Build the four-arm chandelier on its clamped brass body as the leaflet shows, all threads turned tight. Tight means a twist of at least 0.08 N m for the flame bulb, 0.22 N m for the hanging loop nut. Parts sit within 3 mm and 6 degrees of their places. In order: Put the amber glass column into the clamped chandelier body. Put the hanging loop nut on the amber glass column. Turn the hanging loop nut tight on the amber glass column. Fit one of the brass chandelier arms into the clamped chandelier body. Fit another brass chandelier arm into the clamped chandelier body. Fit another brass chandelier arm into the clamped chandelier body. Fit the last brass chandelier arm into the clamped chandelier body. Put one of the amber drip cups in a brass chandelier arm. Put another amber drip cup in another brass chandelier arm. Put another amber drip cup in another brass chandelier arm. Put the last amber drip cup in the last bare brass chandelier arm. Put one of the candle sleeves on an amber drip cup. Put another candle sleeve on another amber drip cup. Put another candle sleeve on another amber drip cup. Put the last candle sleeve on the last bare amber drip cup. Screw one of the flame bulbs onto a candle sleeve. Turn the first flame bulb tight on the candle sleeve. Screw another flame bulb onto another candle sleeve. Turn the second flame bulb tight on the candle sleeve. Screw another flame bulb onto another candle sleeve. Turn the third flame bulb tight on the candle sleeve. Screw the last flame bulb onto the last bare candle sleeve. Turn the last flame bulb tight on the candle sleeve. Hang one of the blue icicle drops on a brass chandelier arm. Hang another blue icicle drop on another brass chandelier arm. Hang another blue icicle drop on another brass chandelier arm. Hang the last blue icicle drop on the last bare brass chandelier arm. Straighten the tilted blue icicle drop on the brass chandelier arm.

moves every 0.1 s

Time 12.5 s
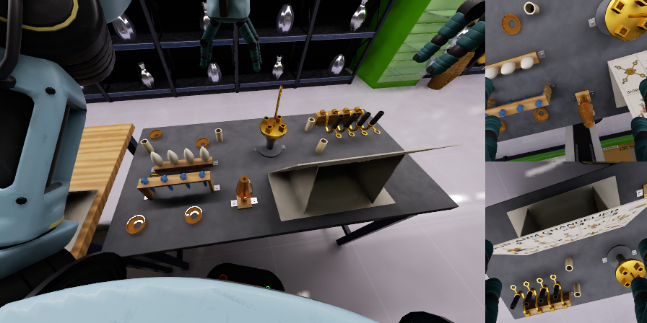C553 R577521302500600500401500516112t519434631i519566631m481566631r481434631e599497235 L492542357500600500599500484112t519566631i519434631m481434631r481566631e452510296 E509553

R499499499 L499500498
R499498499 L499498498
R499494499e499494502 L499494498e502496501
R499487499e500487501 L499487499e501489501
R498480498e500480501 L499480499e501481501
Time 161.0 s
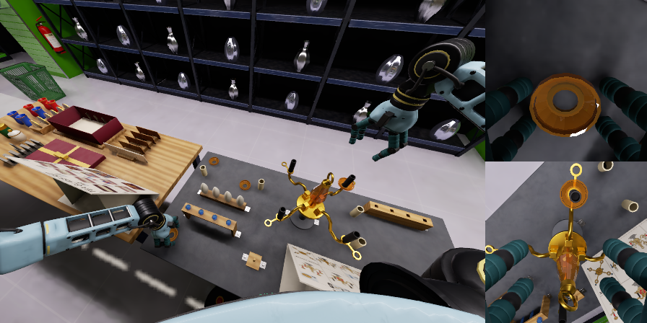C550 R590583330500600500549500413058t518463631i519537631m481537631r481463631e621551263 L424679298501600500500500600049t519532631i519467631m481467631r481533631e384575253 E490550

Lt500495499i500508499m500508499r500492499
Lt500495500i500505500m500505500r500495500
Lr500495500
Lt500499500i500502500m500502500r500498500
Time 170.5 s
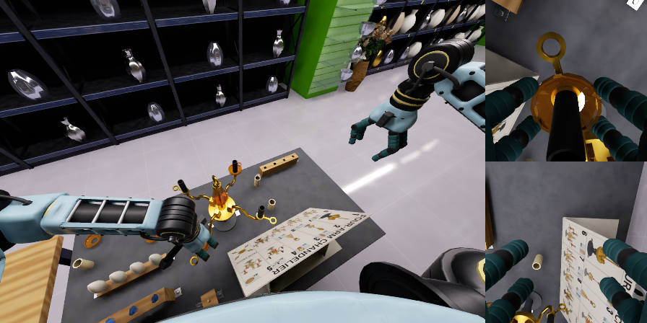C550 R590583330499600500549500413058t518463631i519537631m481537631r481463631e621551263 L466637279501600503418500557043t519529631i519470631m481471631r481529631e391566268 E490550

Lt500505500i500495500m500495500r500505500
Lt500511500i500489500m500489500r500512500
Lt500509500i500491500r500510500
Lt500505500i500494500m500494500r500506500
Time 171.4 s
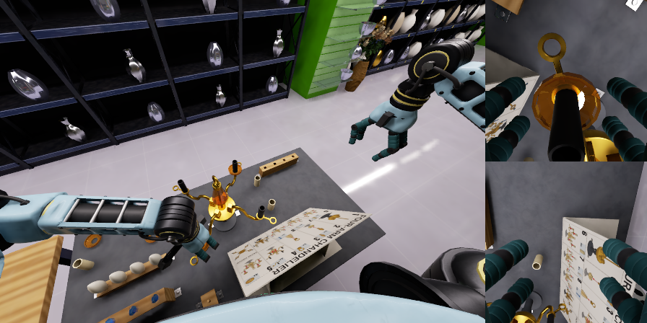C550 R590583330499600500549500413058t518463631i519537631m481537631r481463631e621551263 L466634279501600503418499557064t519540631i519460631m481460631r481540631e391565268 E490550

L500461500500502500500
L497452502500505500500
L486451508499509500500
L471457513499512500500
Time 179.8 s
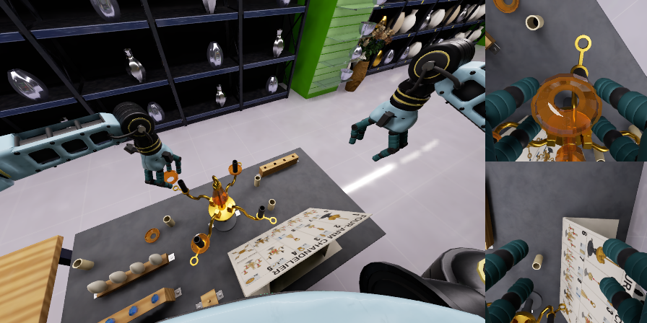C550 R590583330500600500549500413058t518463631i519537631m481537631r481463631e621550263 L441610324501600499525500597042t518530631i519471631m481471631r481529631e388547266 E490550

L535488511e522497523
L520493506e514500514
Le506500506
hold
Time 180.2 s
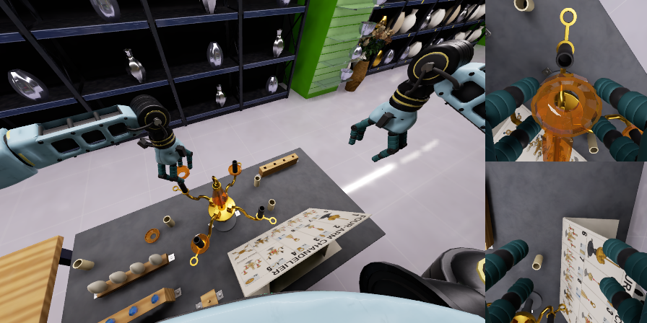C550 R590584330499600500549500413058t518463631i519537631m481537631r481463631e621551263 L448608326502600499525500597042t518530631i519471631m481471631r481529631e393547272 E490550

hold
hold
hold
hold
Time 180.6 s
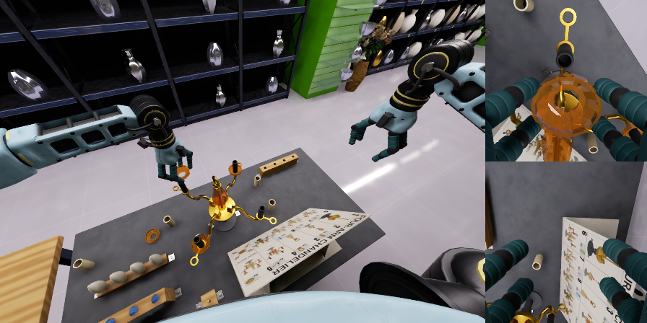C550 R590584330499600500549500413058t518463631i519537631m481537631r481463631e621551263 L448608326502600499525500597042t518530631i519471631m481471631r481529631e393547272 E490550

hold
L498500498
hold
hold
hold
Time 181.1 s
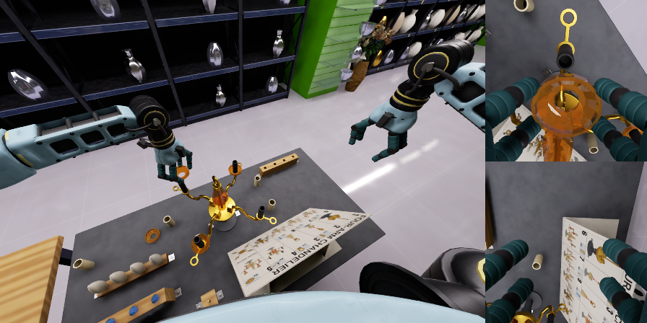C550 R590584330499600500549500413058t518463631i519537631m481537631r481463631e621551263 L448609326502600499525500597042t518530631i519471631m481471631r481529631e393547271 E490550

hold
L494507500
L488514501
L485521501500500501500
L486523500
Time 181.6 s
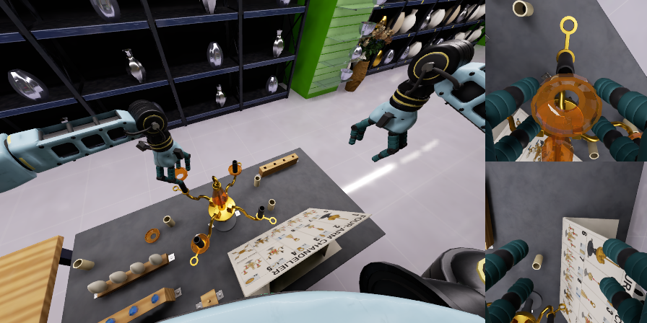C550 R590584330499600500549500413058t518463631i519537631m481537631r481463631e621551263 L445613327502600499525500597042t518530631i519471631m481471631r481529631e392549271 E490550

L491522500
L495519499
L498518499
L500519498
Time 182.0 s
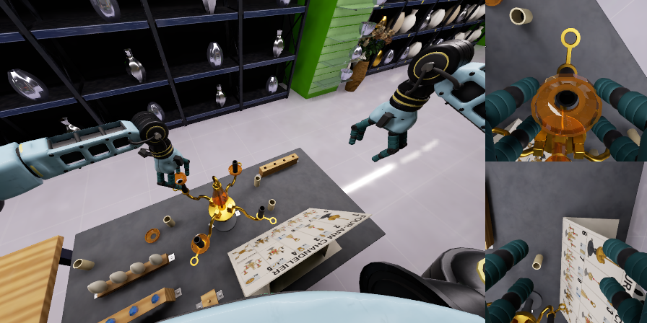C550 R590584330499600500549500413058t518463631i519537631m481537631r481463631e621551263 L442620327501600499525501597042t518530631i519471631m481471631r481529631e392552270 E490550

L500525498
L500530498
L500532499
L500528499
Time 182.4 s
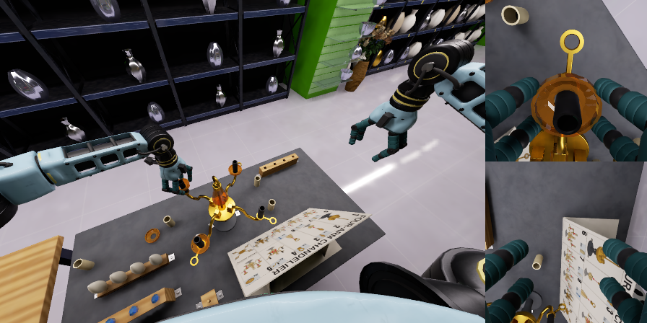C550 R590584330499600500549500413058t518463631i519537631m481537631r481463631e621551263 L443631327501600499525501597042t518530631i519471631m481471631r481529631e393556271 E490550

L500521498
L500514498
hold
hold
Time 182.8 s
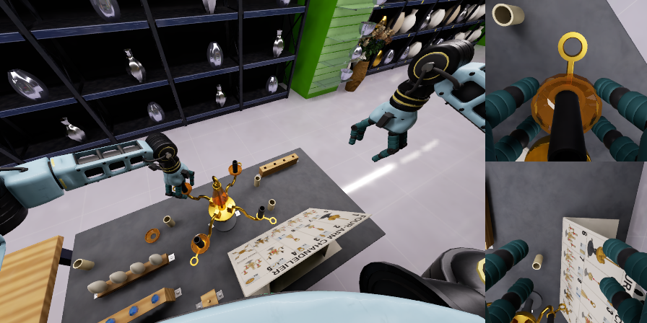C550 R590584330499600500549500413058t518463631i519537631m481537631r481463631e621551263 L443637327501600499525501597042t518530631i519471631m481471631r481529631e394559272 E490550

hold
Lt500494499i500510498m500510498r500490498
L499500499t500498500i500503500m500503500r500497500
Lt500501500i500499500m500499500r500501500
Lt500503500i500497500m500497500r500503500
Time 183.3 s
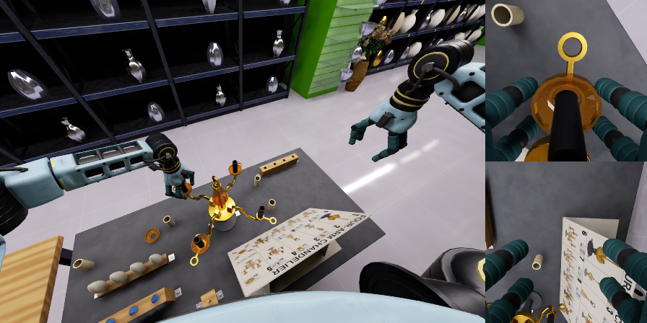C550 R590584330499600500549500413058t518463631i519537631m481537631r481463631e621551263 L443637327501600499525500597045t519531631i519469631m481470631r481531631e394559272 E490550

Lt500505500i500495500m500495500r500505500
Lt500511500i500489500m500489500r500510500
Lt500508500i500492500m500491500
Lt500504500m500494500r500505500
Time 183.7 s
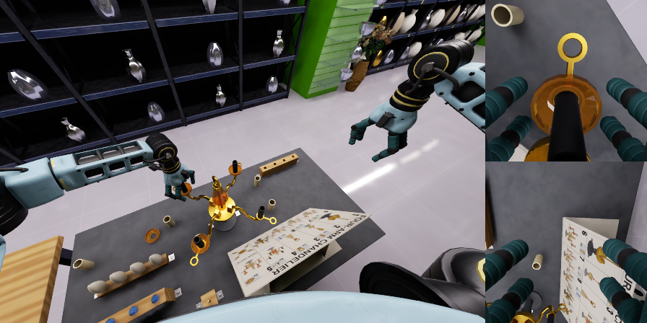C550 R590584330499600500549500413058t518463631i519537631m481537631r481463631e621551263 L443637327501600499525500597063t519540631i519461631m481461631r481539631e394559272 E490550

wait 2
L499497499
L499488499
L499475499
L497462499500499500500
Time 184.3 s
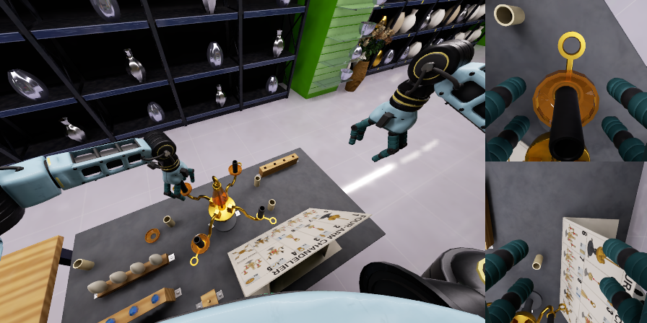C550 R590584330499600500549500413058t518463631i519537631m481537631r481463631e621551263 L443633327501600499525500597064t519540631i519460631m481460631r481540631e393557271 E490550

L493455499500497500500
Re499502502 L478457497500495500500e487480488
L464467493500493500500
L453489484500491500500
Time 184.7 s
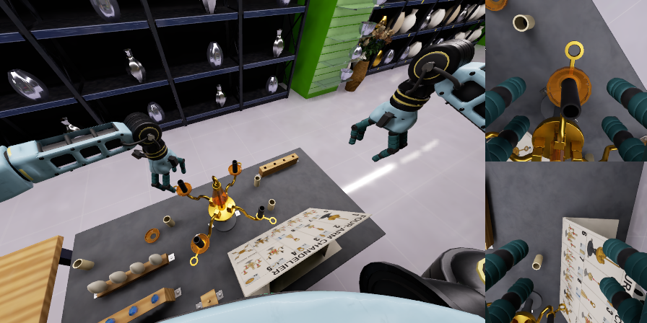C550 R590584330499600500549500413058t518463631i519537631m481537631r481463631e621551263 L436618326501600500520500598064t519540631i519460631m481460631r481540631e388551267 E490550

L451511476499490500500
L454530470499490501500
L459539467499490501500
L465544467500490501500
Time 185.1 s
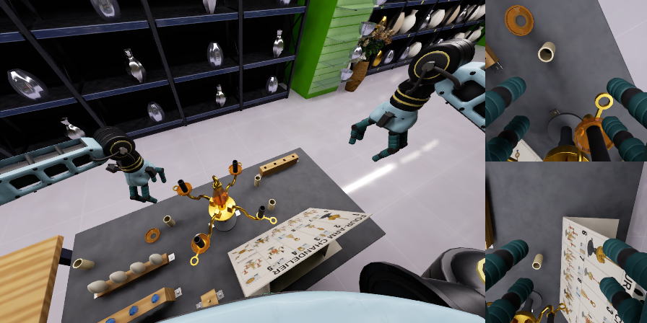C550 R590583330499600500549500413058t518463631i519537631m481537631r481463631e621551263 L420626317501600500507500600064t519540631i519460631m481460631r481540631e380553254 E490550

L470547466500489501500
L475550467500490501500
L478552467500491500500
L480552469500493500500
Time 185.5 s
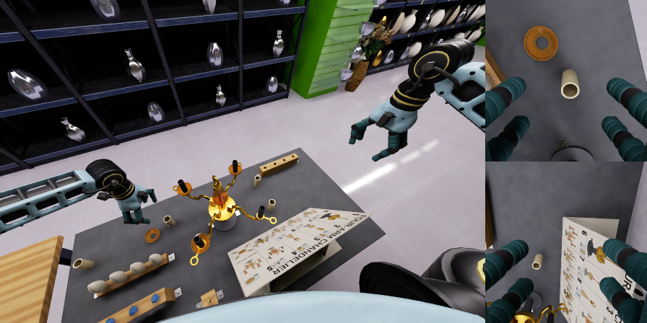C550 R590583330499600500549500413058t518463631i519537631m481537631r481463631e621551263 L410644306500600500495500600064t519540631i519460631m481460631r481540631e376558245 E490550

L483550471500495500500e498511490
L488541476e499508494
L493530483e500505498
L496517490e501504501
